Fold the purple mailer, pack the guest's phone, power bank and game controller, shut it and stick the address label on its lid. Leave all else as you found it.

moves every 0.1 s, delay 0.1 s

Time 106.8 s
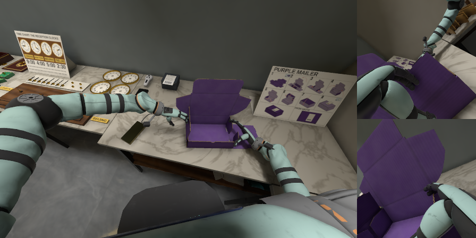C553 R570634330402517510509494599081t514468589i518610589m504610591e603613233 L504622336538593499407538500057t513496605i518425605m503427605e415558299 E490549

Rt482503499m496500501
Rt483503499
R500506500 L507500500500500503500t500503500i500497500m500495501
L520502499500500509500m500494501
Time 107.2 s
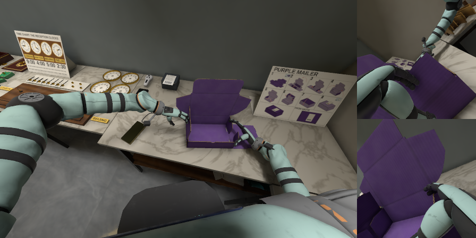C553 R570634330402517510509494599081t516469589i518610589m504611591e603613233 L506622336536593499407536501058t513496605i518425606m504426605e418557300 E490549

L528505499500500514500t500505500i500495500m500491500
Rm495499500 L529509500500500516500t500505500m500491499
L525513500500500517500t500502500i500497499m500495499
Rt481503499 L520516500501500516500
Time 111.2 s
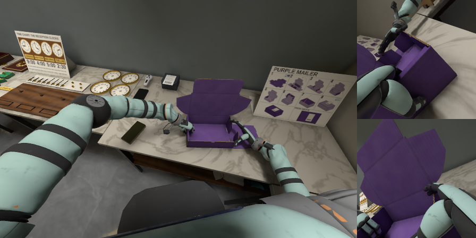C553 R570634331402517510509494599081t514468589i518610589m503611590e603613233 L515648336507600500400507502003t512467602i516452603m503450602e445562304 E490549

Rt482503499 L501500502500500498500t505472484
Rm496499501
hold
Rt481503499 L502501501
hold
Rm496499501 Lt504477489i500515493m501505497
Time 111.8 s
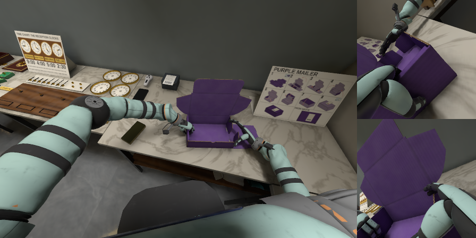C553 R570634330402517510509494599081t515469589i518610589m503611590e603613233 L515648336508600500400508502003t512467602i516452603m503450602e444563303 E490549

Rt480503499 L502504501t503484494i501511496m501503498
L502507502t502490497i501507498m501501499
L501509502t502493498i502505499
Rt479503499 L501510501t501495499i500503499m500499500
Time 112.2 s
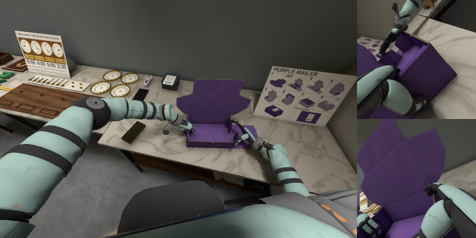C553 R570634331402517510509494599081t515469588i518610589m503611590e603614234 L515649337508600500400508502005t513468602i517451604m504450602e444564303 E490549

Rm497498502 L501509501t501496499
Rt479504499 L501509500t501497499i500502499m500498501
Lm500496503
Li501500500
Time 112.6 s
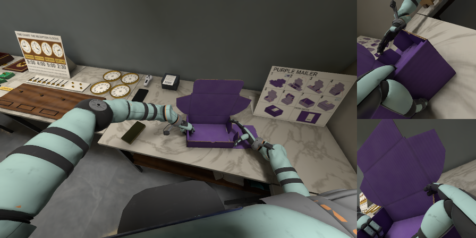C553 R570634331402517510509495599081t515469589i518610589m503611592e603613234 L516650337508600500400508501008t513471603i517452603m504448603e445565303 E490549

Rm497499500 Lt501494499i501501500
hold
R500499501 L500505501500500500500t501490497i500504499m500502499
R502485501t478503498 L500503501500500502500t502484494i499508497m500504498
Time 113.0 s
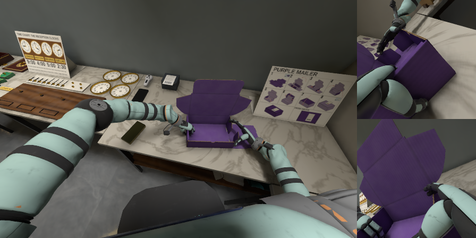C553 R570633331402517510509495599081t514469589i518610589m503610591e603613234 L516650337507600500400507501009t513470604i518452604m504446604e445565303 E490549

R510478502t495505505i500495504m501495504 L501501500500500504500
R523481501t509503505 L501498500500500505500t501484494i499509497m500503500
R530486500t514507508i500491507m503491507 L501497500500500504500m500502500
R533490498t509507507i500495504m501495504 Li500511496
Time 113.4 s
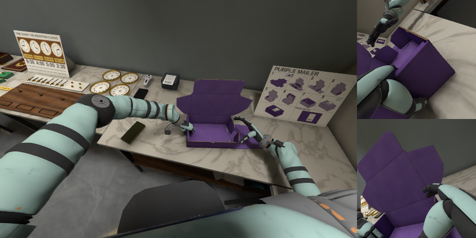C553 R577626330402516510509493599081t507473593i518606593m502606595e606610231 L515650336501600500400501501005t513468603i517451604m504449603e447561302 E490549

R532494497501500498500t504508506i500492506m501495504 L499497497500500499500t502485494i500513495m500503499
R527502498499499492500i500495503m500495503 L497498498500500495500
R524507499498499487500t501505502i500493504m500495503 L497498498500500493500
R524508499498499486500t500505502i500495503m500495503 L496498499500500493500
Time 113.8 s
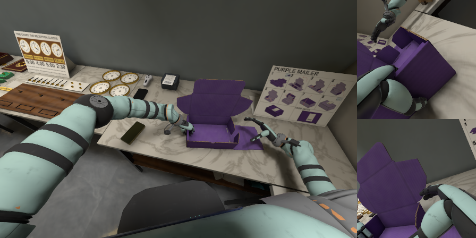C553 R590626329403524509507493600081t513482599i518598599m503599600e612606233 L515650336504600500400504501005t513468603i518452604m504450603e445562302 E490549

R525508499498499486500t500506503i500491505m500491505 L497499499500500492500
R525508499498500486500t500506503i500496503m500495503 L497499499500500492500
R524508499498500486500t500506503i500493504m500492503 L497499499500500493500
R524508499498499486500
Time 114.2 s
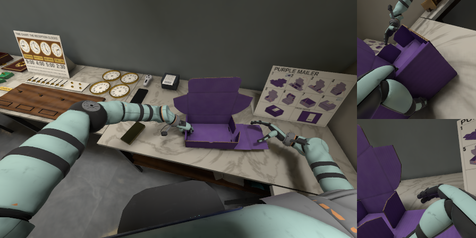C553 R602631329410544507505495600081t513488603i518591603m503591604e617601235 L514649336515599500401515501005t513469604i518452604m504450603e439567301 E490549

R525508499498499486500t500508502i500494502m500491501
R525508499498499486500t500503501i500495501m500495500
R524508499498500486500t500506501i500497500m500495500
R524508499498500486500t500505500i500500499m500495500
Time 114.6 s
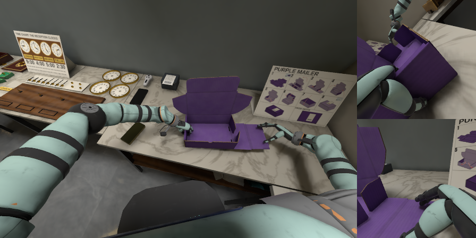C553 R615636329423564504503498600075t513495605i517581607m503583605e622595239 L514650336517599500401517501005t513469604i518452604m504450603e438568301 E490549

R523508499498499486500t500509500i500497499m500495500
R523508499498499485500t500503499i500496498m500495500
R519506499498500488500t500503500m500495500
R509502499499500494500i500503499m500499500
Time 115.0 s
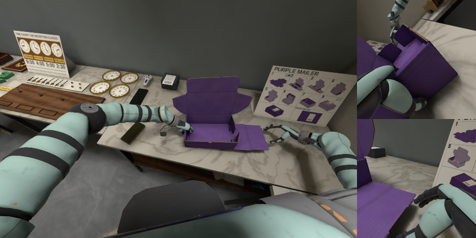C553 R625640329436577501502500600062t513502605i517576606m504578605e624592241 L514650336517599500401517501005t513469604i518452604m504450603e438568301 E490549

Rt500510500i500500501m500496500
Rt500501500i500499500m500500499
Rt500506500i500492500m500497500
Rt500498499i501502499m500499500
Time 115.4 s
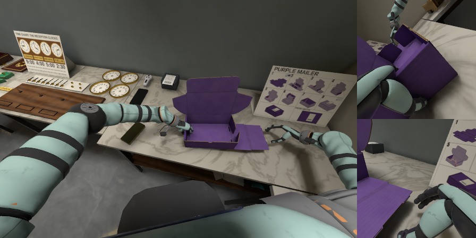C553 R626641329438579501502500600056t513506605i517575606m504575605e624592241 L514650336517599500401517501005t513469604i518452604m504450603e438568301 E490549

Rt500499500i501502500m500500501
R498498498t500497500i500501500 L498497497
R497497497
L498498498
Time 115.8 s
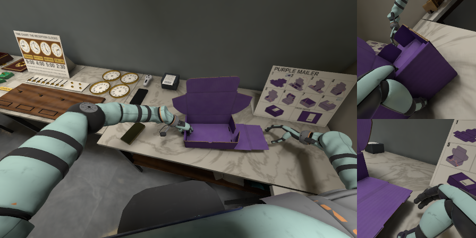C553 R626641329438579501502500600058t513505605i518575606m504575606e624591241 L514649335517599500401517501005t513469604i518452604m504450603e437568301 E490549

hold
hold
R482482498500502503500t500501500m500498500
R464469498501503505500t500504500i500496500m500495500
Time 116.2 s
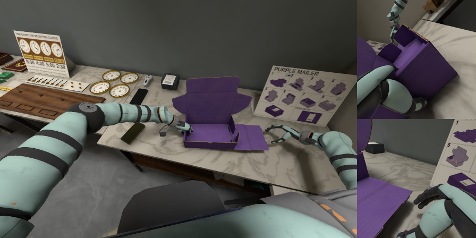C553 R625640329438578501502500600058t513504605i517574606m504575606e624591241 L513649335517599500401517501005t513469604i518452604m504450603e437568301 E490549

R452477498501504506500
R445490500500504506500t500504500i500496500m500495500
R443496501501503506500t500504500i500496500
R444499501501502505500t500502500i500499500m500498499
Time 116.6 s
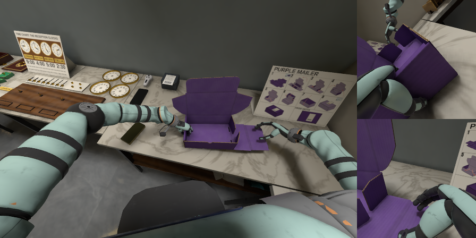C553 R603632329432573505508501600049t513508605i517570606m504569606e625589232 L513649335517599500401517501005t513469604i518452604m504450603e437568301 E490549

R454502501t500509499i500494499m500496499
R466505501t500501500i500499500m500499500e493511503
R474504501t500508499i500494499m500497499e494510504
R477500501t500497500i500501500m500501500
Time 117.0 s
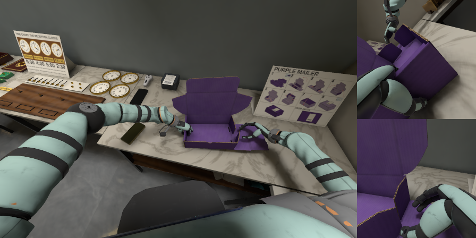C553 R584634330430571506509500600040t513514604i517566605m504566605e622594232 L514650335517599500401517501005t513469604i518452604m504450603e437568301 E490549

R478498501
R478498501
R478498501
R482497500i500501500
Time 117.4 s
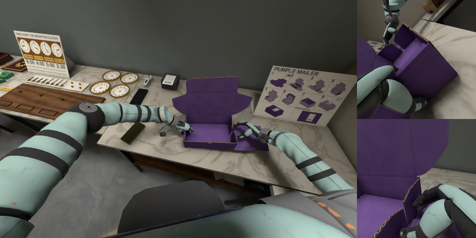C553 R575634331430571506509500600043t512512604i517567605m504567605e622595234 L514649335517599500401517501005t513469604i518452604m504450603e437568301 E490549

R502496498i501501500
R524494496
R533493496 Lm500503499
R535493495t500498500i500502500m500502500
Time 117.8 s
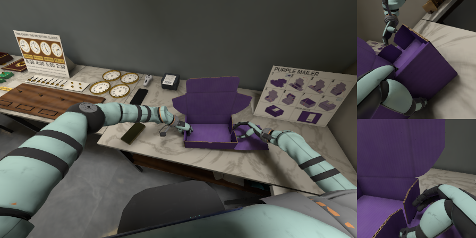C553 R580633330430571506509500600044t513511604i518568605m504567605e623593233 L514649335517599500401517501005t513469604i518452604m504450603e437568301 E490549

R539494494500499498500
R544494493500498496500t500498500i500502500m500503500e503494496
R546495494500497495500t500498500i500502500
R547497497500497496500t500498500i500502500m500502500
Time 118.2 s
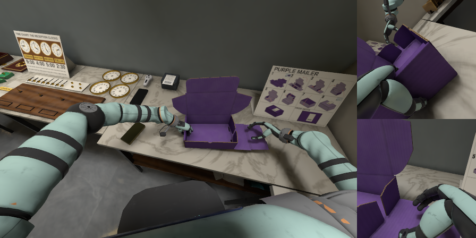C553 R601631328433574504506500600048t512509604i518570605m504570605e625588231 L514649335517599500401517501005t513469604i518452604m504450603e437568301 E490549

R547502500499498496500t500497500i500503500m500503500
R545508501499498496500
R539519502500498496500t500497500i500503500m500503500
R532528500500498496500
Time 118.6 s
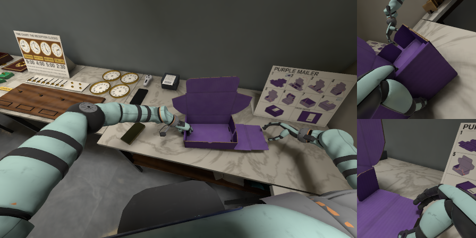C553 R619634328436577502503500600053t512507604i518572605m504572605e626588235 L513649335517599500401517501005t513469604i518452604m504450603e437568301 E490549

R516527492500501499500
R501522485500504502500
R496512487 L499497498
hold
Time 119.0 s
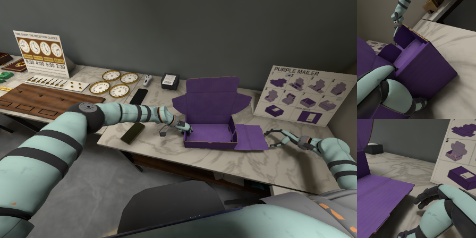C553 R625645325435576503505500600056t512505604i518574605m504574605e622594237 L513649335517599500401517501005t513469604i518452604m504450603e437568301 E490549

hold
hold
hold
hold
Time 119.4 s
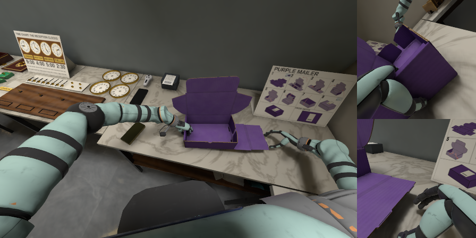C553 R625646324436576503505500600056t512505604i518574605m504574605e622594237 L513649335517599500401517501005t513469604i518452604m504450603e437568301 E490549

R497508490500503502500 Lt503484494m500504498
R494516483500505504500
R490511488500503504500
R487503496500501503500 Lt502487496i499508497m500502499
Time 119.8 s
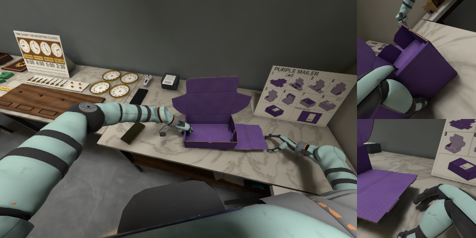C553 R623650320432573506510500600056t512505604i518574605m504574605e619597233 L513649335517599500401517501005t513469604i518453604m504451603e437568301 E490549

R486499500501500503500 Lt500496499i500503499m500501500
R486499501501499503500 Lt500501500i500499500m500499500
R491499500500500502500 L500498499500501501500i500499500m500498500
Rm499501501 L500497499500501503500t500498499i500501500m500500499
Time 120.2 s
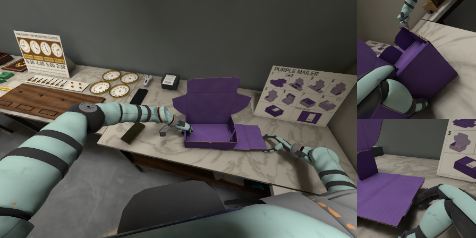C553 R618650321430571507510500600056t512505604i518574605m504574605e618599231 L514649335516599500401516502009t513472605i518451604m504450603e438567301 E490549

L500497499500501503500t500498499i500500499m500499500
L500497499501501503500t500500499i500498500m500497500
L500498499501501503500t500509499i500490500m500491501
L500498499500501504500t500505500i500494501m500496502
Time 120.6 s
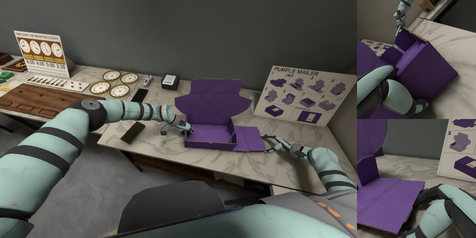C553 R618650321430571507510500599057t512505604i518574605m504574605e618599231 L514649335511599500401511503011t513472604i518450604m504448603e440565302 E490549

L500497499500501504500t500510501i500491501m500492502
L500498499500501504500t500504501i500496501
L500498499500501503500t500508500i500491500m500490500
Ri499501500 L500497499501501503500t500501500i500498500m500497500
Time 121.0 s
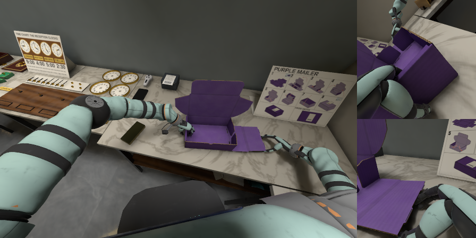C553 R618650321430571507510500599057t512505604i518574605m504574605e618599231 L514649335505600500400505505030t513482605i518440605m504438605e443562303 E490549

L500497498501501504500t500506500i499494500m500494500
L500497499500501504500t500502500i499498500m500498500
L500498499500501504500t500508500i500492500m500492500
L500498499500501504500t500502500i500498500m500498500
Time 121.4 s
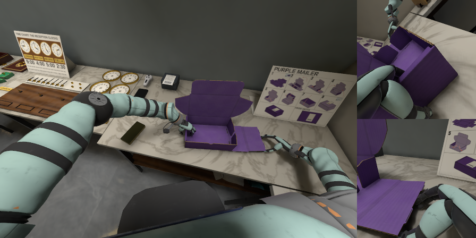C553 R618650321430571507510500599057t512505604i517575605m504574605e618599231 L514648335499600500400499506040t513486604i518434605m504433605e447559303 E490549

L500497499500501504500t500507500i500494500m500494500
Ri501500501 L500498498501501504500t500503500i500498500m500498500
L500498499501501503500t500508500i500493500m500493500
Rm499501500 L500497499500501503500t500502500i500498500m500498500
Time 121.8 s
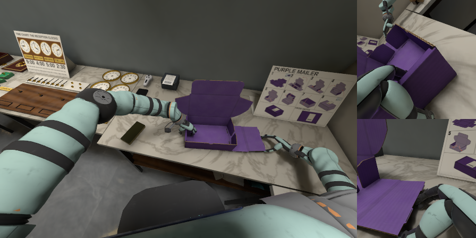C553 R618650321430571507510500599057t512505604i517575606m504574605e618599231 L514648335493600501401493508051t512492605i518429605m504427605e450557303 E490549

Ri501499500 L500498499500501504500t500507500i500493500m500493500
L500499499500501504500t500509500i500491500m500491500
L500502499m500493500
L500506498
